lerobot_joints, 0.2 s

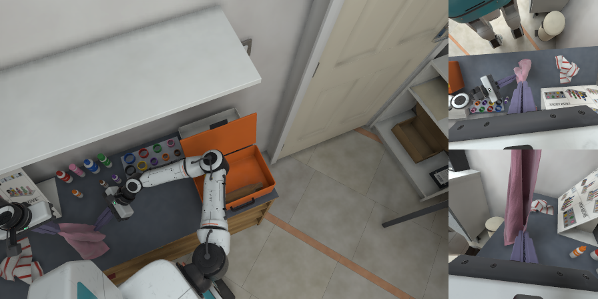R joints 79 44 -101 102 129 -29 -62, 450 14 124, 4 84 -54, 100 -5 -1, 2. L joints 116 20 -86 85 114 -105 -124, 436 67 359, 0 0 -100, 23 97 0, 2. Torso joints 357. Base. Camera -14 -242 1281, 31 -26 -91, -65 -76 -1
{"right_j1.pos": 78.7, "right_j2.pos": 44.2, "right_j3.pos": -100.7, "right_j4.pos": 102.1, "right_j5.pos": 129.0, "right_j6.pos": -29.0, "right_j7.pos": -62.1, "right_grip.pos": 1, "left_j1.pos": 116.2, "left_j2.pos": 20.2, "left_j3.pos": -85.5, "left_j4.pos": 85.4, "left_j5.pos": 114.0, "left_j6.pos": -104.8, "left_j7.pos": -124.0, "left_grip.pos": 1, "t1.pos": 356.7, "forward.pos": 0.0, "left.pos": 0.0, "turn_left.pos": 0.0}

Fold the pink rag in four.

{"right_j1.pos": 85.0, "right_j2.pos": 47.7, "right_j3.pos": -105.5, "right_j4.pos": 107.5, "right_j5.pos": 124.6, "right_j6.pos": -27.9, "right_j7.pos": -54.2, "right_grip.pos": 2, "left_j1.pos": 116.2, "left_j2.pos": 20.3, "left_j3.pos": -85.7, "left_j4.pos": 85.3, "left_j5.pos": 114.0, "left_j6.pos": -104.7, "left_j7.pos": -126.9, "left_grip.pos": 2, "t1.pos": 356.7, "forward.pos": 0.0, "left.pos": 0.0, "turn_left.pos": 0.0}
